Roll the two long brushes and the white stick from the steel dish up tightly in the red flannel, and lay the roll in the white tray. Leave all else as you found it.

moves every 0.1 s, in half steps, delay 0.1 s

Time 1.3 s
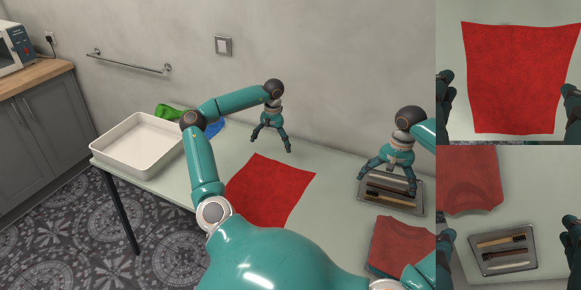C538 R620678417500600500418500557126t500425646i512574647m488574647e648637350 L541686484500600500581500442126t500575645i512426647m488426647e471644463

hold
B500500506
B500500520
B500500534
B500500538
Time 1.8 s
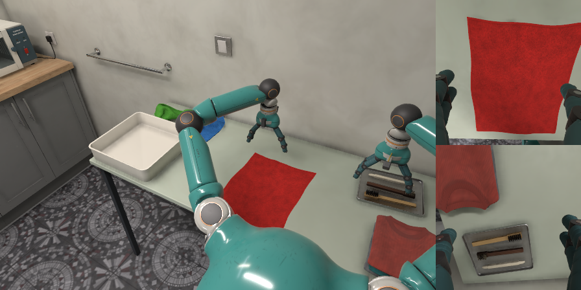C538 R617678421500600500416500554126t500425646i512574647m488574647e648637354 L535686485500600500584500445126t500575645i512426647m488426647e468644462

B500500528
hold
hold
hold
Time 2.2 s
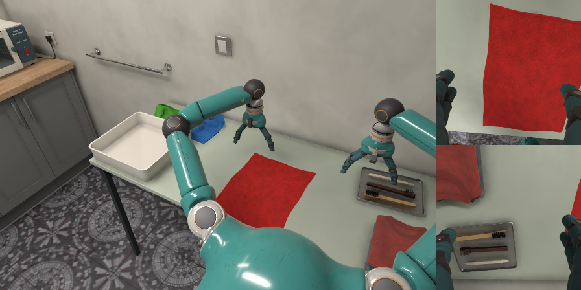C538 R611678427500600499412500548126t500425646i512574647m488574647e646637364 L525686485500600500587500451126t500575645i512426647m488426647e458645457

hold
hold
R514510504500486500500t500506500i500494500m500494500 L489498510501486498500t500493500i500507500m500507500
R531520511500468500500t500512500i500488500m500488500 L480496520501470496500t500488500i500512500m500512500
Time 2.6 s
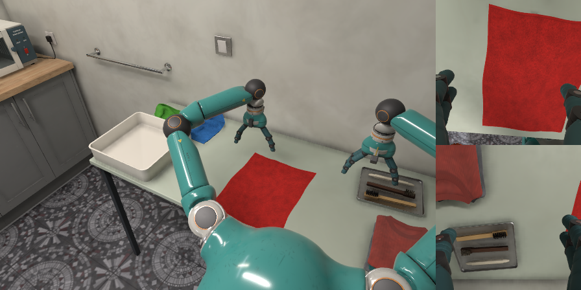C538 R612679427500600500411500545126t500426646i512572647m488572647e647637364 L525686486500600500589500454126t500574646i512428647m488428647e457645457

R549530520500450500500t500511500i500489500m500489500 L466492533502454494500t500489500i500511500m500512500
R560538525500436500500t500510499i500490499m500490499 L458492542502442494500t500491500i500511500m500511500
R566544527500430500500t500507500i500489500m500489500e516530501 L453490546503438492500t500493500i500511500m500511500
R566544527501430498500t500506500i500490500m500490500 L453490546503436492500t500494500i500510500m500509500
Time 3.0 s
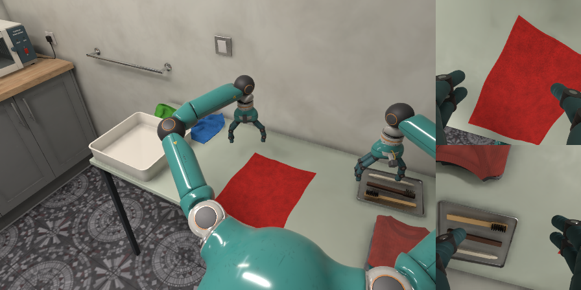C538 R623686432499600499400499508103t500439646i512559647m488559647e650643364 L518685493505600502599496487103t500561646i512441647m488441647e453646456

R567542525501428498500t500505500i500495500m500495500 L454490544503436492500t500494500i500504500m500504500
R567544525500428500500t500506500i500497500m500497500 L454490544501436491500t500494500i500503500m500503500
R566544527500430500500t500503501i500494500m500494500 L454490544501436491500t500497501i500506500m500506500e482498491
R566544527501430498500t500499500i500499500m500499500 L454490544503436492500t500501500i500502500m500502500
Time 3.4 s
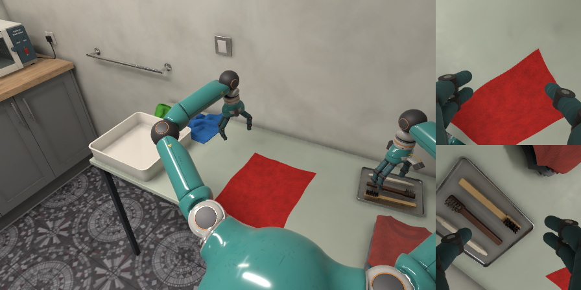C538 R638696437499600499410499456089t500446646i512552647m488552647e653650366 L508682503509599506593489536089t500554646i512448647m488448647e448647454

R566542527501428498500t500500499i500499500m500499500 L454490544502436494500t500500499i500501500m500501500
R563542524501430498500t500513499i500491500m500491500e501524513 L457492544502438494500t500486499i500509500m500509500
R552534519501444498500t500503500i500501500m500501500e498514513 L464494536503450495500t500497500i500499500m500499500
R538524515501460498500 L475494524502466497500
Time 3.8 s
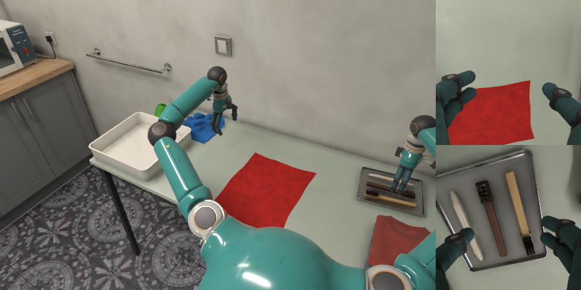C538 R652705443500600500443499418078t500451646i512546647m488546647e653656369 L498680513510599512566484574077t500548646i512454647m488454647e446648453

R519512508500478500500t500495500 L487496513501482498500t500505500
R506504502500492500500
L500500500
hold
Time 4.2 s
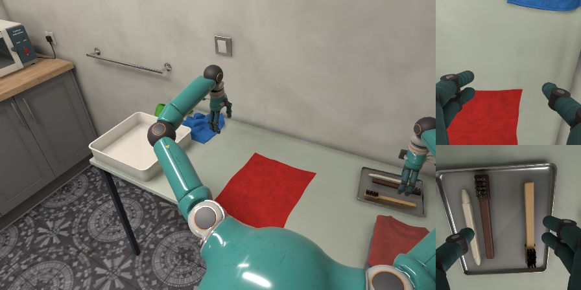C538 R655707444500600500456500410086t500448646i512550647m488550647e653658371 L496680516510599514556483581085t500552646i512450647m488450647e445648453

Rt500497500i500504500m500504500 L500500500500500500500
R497504501t500492500i500509500m500509500 L500500500
R493510503
R492518505
R490524505
